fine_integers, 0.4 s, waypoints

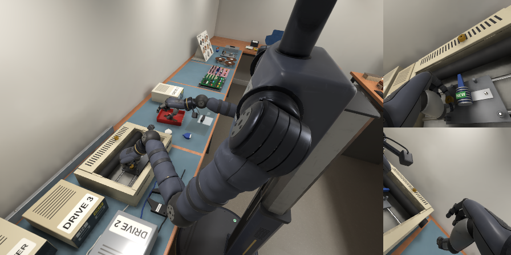R 503 -229 180, 56 10 -82, 77 31 56, 32, tips 15 15 124, 15 79 125, 6 43 74, -10 41 66, -21 39 59. L 522 60 62, 0 0 -100, -94 -35 0, 7, tips 15 -30 125, 16 -59 125, 6 -45 69, -10 -41 62, -22 -41 56. Base. Camera 130 491 764, 21 -74 -63, -93 -35 10
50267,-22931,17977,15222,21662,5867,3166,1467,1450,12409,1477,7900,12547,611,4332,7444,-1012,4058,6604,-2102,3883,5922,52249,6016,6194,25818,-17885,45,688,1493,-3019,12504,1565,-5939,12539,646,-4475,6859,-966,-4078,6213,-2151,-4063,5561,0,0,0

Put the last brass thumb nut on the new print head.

50322,-22889,18014,15181,21674,5875,3197,1473,1456,12410,1480,7902,12545,612,4315,7378,-1024,4032,6590,-2098,3895,5881,52259,6104,6172,25741,-17978,-17,0,1210,-4973,12048,1935,-4289,11941,635,-4497,6786,-968,-4078,6228,-2089,-4014,5612,0,0,-10
